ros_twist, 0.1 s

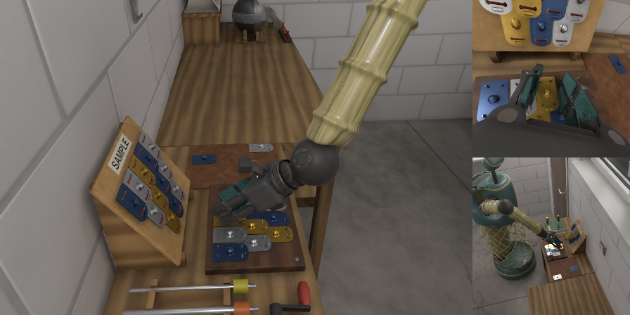R 758 -158 59, 71 20 -67, 27 -96 0, 40. Base. Camera 405 281 571, 49 -66 -57, -81 -58 -2

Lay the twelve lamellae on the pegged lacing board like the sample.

twist: {linear: {x: 0.066, y: -0.062, z: 0.080}, angular: {x: 0.00, y: 0.00, z: 0.00}}
gripper: {position: 0.040}
cmd_vel: {linear: {x: 0.000, y: 0.000}, angular: {z: 0.00}}
